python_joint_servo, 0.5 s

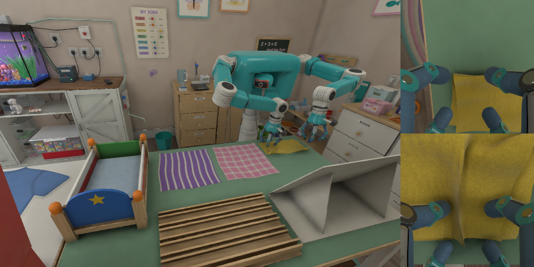R joints 73 36 -83 109 -106 79 44, 373 -94 12, -1 0 -100, -71 -70 1, 48, tips 0 -31 123, 31 0 123, 0 31 123, -31 0 123. L joints 83 31 -77 89 -100 82 30, 485 60 91, 11 -1 -99, 69 -72 8, 48, tips 0 31 123, 30 0 123, 0 -30 123, -31 0 123. Torso joints 394. Base. Camera 1100 -691 546, -84 23 -50, 25 97 3
right.servo_j([1.277, 0.628, -1.452, 1.898, -1.857, 1.380, 0.766])
right.gripper.move(0.048)
right.move_thumb(0.000, -0.031, 0.123)
right.move_index(0.031, 0.000, 0.123)
right.move_middle(0.000, 0.031, 0.123)
right.move_ring(-0.031, 0.000, 0.123)
left.servo_j([1.455, 0.535, -1.347, 1.552, -1.752, 1.430, 0.516])
left.gripper.move(0.048)
left.move_thumb(0.000, 0.031, 0.123)
left.move_index(0.030, 0.000, 0.123)
left.move_middle(0.000, -0.030, 0.123)
left.move_ring(-0.031, 0.000, 0.123)
torso.move(0.394)
base.move(0.000, 0.000, 0.000)

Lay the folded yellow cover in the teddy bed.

right.servo_j([1.328, 0.654, -1.405, 1.923, -1.786, 1.424, 0.761])
right.gripper.move(0.047)
right.move_thumb(0.000, -0.030, 0.123)
right.move_middle(0.000, 0.030, 0.123)
left.gripper.move(0.047)
left.move_index(0.031, 0.000, 0.122)
